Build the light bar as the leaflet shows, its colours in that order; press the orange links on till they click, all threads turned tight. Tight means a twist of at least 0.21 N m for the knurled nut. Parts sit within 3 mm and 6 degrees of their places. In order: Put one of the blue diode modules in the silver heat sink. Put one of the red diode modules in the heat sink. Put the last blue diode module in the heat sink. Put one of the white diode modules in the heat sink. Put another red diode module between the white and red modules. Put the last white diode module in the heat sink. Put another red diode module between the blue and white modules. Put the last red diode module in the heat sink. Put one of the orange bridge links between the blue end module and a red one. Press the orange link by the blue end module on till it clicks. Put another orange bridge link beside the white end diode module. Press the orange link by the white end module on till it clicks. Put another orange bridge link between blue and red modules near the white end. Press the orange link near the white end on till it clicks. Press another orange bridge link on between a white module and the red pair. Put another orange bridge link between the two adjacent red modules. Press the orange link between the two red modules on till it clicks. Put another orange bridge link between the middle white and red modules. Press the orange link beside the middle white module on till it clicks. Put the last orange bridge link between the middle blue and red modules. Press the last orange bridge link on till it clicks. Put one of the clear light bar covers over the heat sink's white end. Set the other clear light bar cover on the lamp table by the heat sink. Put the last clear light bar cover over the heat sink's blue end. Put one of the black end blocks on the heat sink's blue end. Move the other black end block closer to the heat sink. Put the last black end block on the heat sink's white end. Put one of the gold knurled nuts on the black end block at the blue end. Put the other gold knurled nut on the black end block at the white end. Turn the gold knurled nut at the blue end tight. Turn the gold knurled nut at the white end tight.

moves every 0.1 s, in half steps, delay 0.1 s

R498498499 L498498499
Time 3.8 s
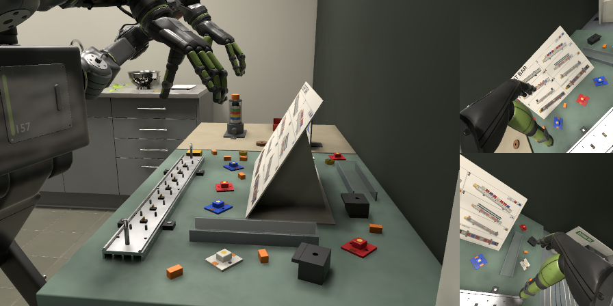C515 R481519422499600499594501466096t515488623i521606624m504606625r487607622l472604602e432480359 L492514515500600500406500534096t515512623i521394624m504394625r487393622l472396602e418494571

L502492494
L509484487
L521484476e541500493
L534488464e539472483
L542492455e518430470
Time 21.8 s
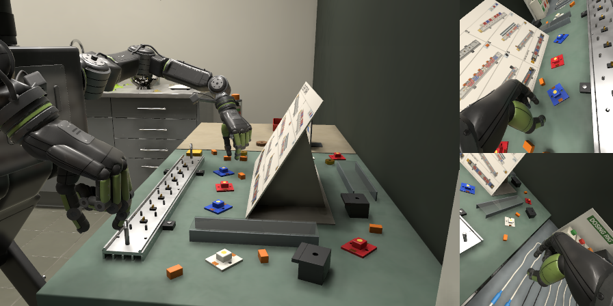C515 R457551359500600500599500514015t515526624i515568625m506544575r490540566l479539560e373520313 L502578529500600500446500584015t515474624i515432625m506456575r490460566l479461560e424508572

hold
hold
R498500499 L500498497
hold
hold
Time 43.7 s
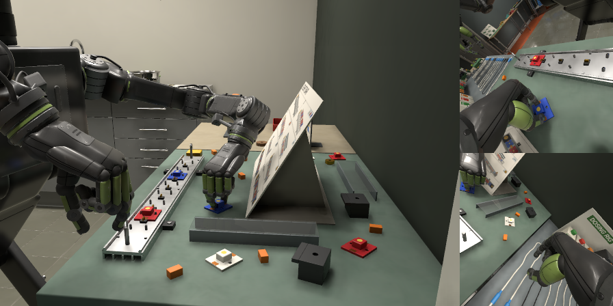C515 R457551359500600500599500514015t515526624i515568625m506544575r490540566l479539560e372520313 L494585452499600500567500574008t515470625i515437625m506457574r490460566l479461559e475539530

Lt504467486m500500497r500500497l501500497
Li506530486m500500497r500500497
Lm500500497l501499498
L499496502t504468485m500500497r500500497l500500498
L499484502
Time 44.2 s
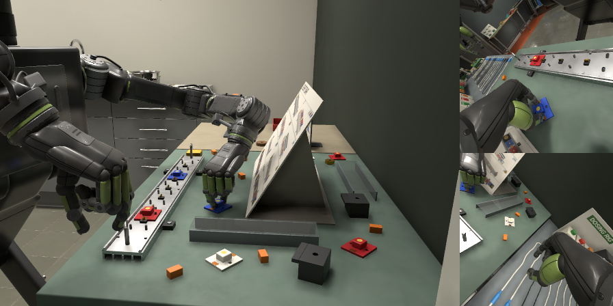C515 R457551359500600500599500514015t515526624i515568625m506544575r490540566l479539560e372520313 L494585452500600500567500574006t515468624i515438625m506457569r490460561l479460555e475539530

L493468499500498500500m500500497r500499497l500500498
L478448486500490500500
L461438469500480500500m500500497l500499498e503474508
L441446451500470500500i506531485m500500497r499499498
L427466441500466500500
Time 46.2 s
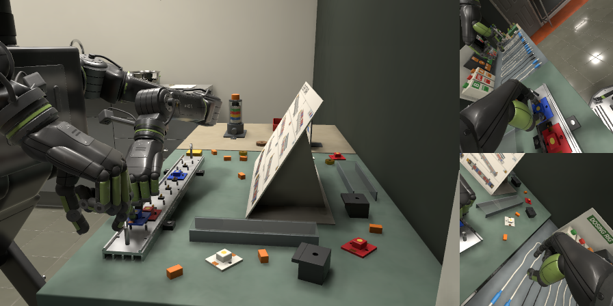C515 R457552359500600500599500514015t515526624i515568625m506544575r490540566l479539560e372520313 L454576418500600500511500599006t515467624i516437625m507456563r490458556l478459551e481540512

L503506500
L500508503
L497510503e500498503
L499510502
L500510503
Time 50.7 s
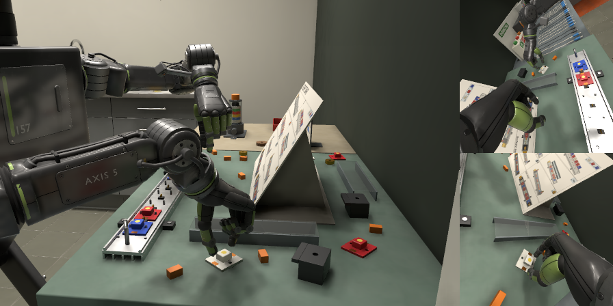C515 R496578393500600500573500568015t515526624i515568625m506544575r490540566l479539560e418538333 L489553463500600499466500594015t515474625i515432625m507457574r490460566l478461560e460523553

R498498499500498500500 L565498586501482498500
L562500584503486500500
L556504573502488501500
L537510549500490500500
L519514527
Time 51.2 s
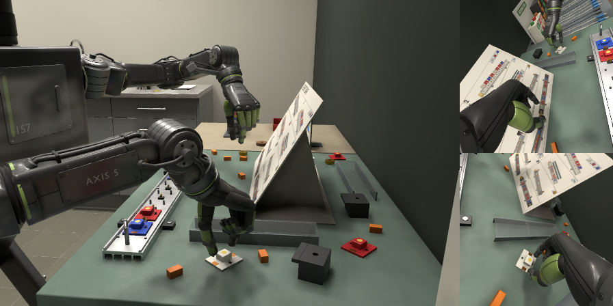C515 R496579393500600500573500569015t515526624i515568625m506544575r490540566l479539560e418538333 L506554485499600499452500588015t515474625i515432625m507457574r490460566l478461560e449519562

L505510510501498498500
hold
hold
hold
hold
hold
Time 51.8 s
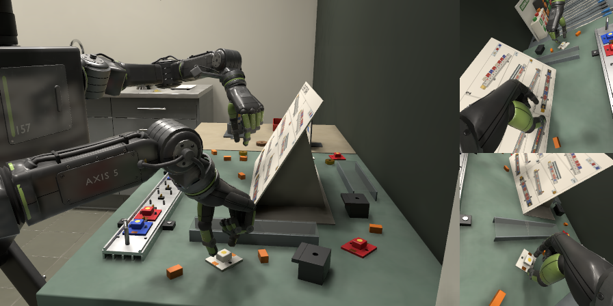C515 R496578393500600500573500569015t515526624i515568625m506544575r490540566l479539560e418538333 L508556488500600500451500587015t515474625i515432625m507457574r490460566l478461560e447519563

L497496497
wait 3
R497500500
R500502503500502500500
R503504505
R505506504
R502508501500500497500
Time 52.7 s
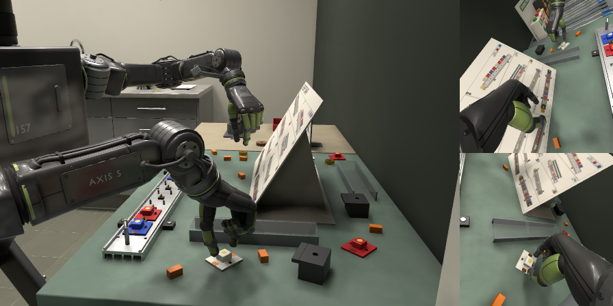C515 R497579394499600500573500568015t515526624i515568625m506544575r490540566l479539560e419538334 L508556487500600500451500587015t515474625i515432625m507457574r490460566l478461560e447519563

R502508501500502497500
R500508503
R499508502
R498508499
R498508499
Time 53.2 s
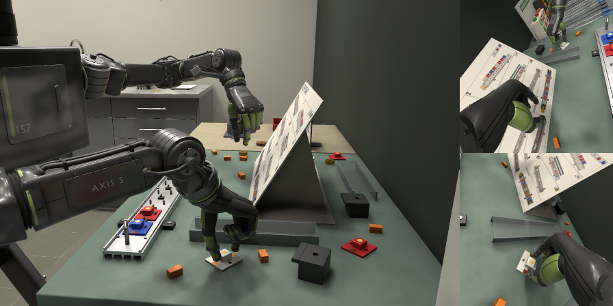C515 R498582395501600500574500567015t515526624i515568625m506544575r490540566l479539560e419539335 L508556487500600500451500587015t515474625i515432625m507457574r490460566l478461560e447519563

R497510500
R497510500
R498498499
hold
hold
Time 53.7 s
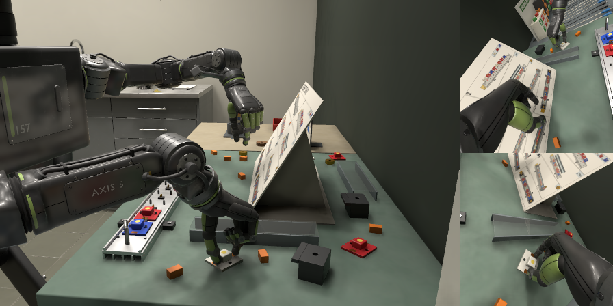C515 R498584395501600500574500567015t515526624i515568625m506544575r490540566l479539560e419540335 L508556487500600500451500587015t515474625i515432625m507457574r490460566l478461560e447519563

hold
R496498499
hold
Rt500503500i500498500
R493496499t500505500i500495500
R487494502502500501500t500505500
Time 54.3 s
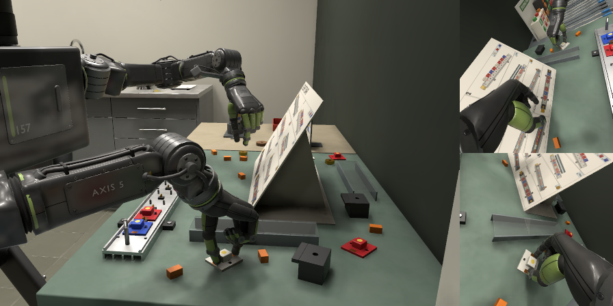C515 R498584395501600500574500567014t515526624i515568625m506544575r490540566l479539560e419540335 L508556487500600500451500587015t515474625i515432625m507457574r490460566l478461560e447519563

R489494501t500505500i500495500
Rt500501500i500498500
Rt501514495i502485495m500500498r500501498l500501499
Rt503526490i505474489m500500497r500500497l501500497
Rt504532486i506468485m500500497l501501497
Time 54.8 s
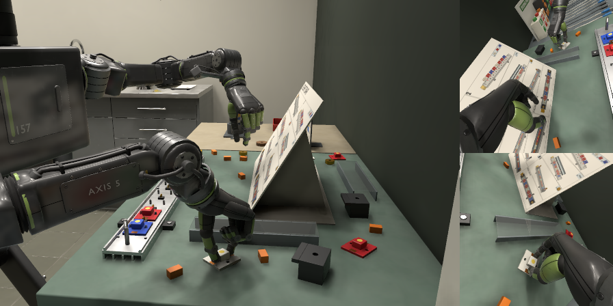C515 R496583395500600500574500567008t515531624i515563626m506544574r490540566l478539559e418540334 L508556487500600500451500587015t515474625i515432625m507457574r490460566l478461560e447519563

R497496500m500500497r500500497
Rt507531487m500500497r500500497l501501497
Rm500500497r500500497
Rt509531486m500500497r500500497l500500498
Rt508532486m500500497r500501497l500500498
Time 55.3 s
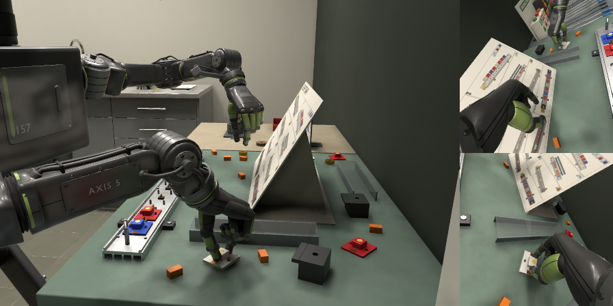C515 R496583395500600500574500567006t513532624i517562625m506544569r490540561l479540555e418540334 L508556487500600500451500587015t515474625i515432625m507457574r490460566l478461560e447519563

R498494499
R498482499m500500497r500501498l500501498
R495464506500498500500
R483446528500490500500
R471440552500482500500m500501498r500501499l500501499
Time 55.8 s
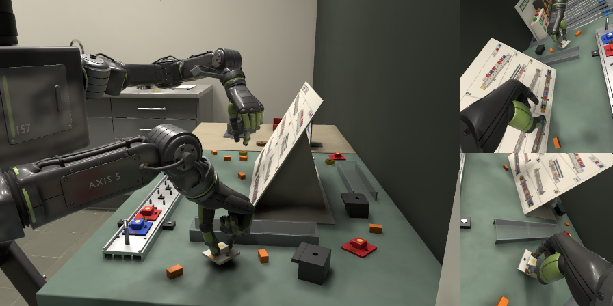C515 R496579396500600500573500568006t515532624i516562625m506544565r490541558l478541552e419539334 L508556487500600500451500587015t515474625i515432625m507457574r490460566l478461560e447519563

R458452575500478500500
R452470588500474500500
R450484594500472500500r500501499
R450490594500470500500
R448494593500468500500e534496537
